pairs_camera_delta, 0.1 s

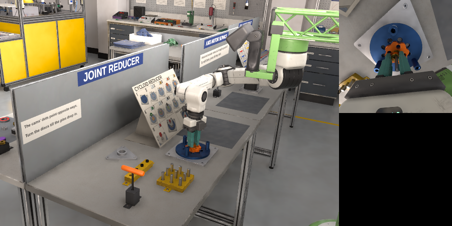R 105 132 1516, -4 93 36, 78 -19 59, 23. Base. Camera 1570, 4 -93 -36

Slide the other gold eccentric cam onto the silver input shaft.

position x=+0 y=+5 z=+2 rotation rx=+0.0 ry=+0.0 rz=+0.1 grip=-23 | base forward=+0 left=+0 turn_left=+0.0
